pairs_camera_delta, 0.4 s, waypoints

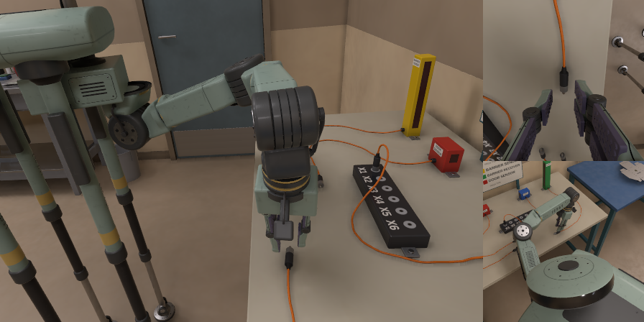R 81 127 520, 13 72 69, -98 -2 20, 29. Base. Camera 437, -9 -87 -48

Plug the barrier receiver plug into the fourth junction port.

position x=+1 y=+5 z=+2 rotation rx=-0.2 ry=-0.2 rz=+0.0
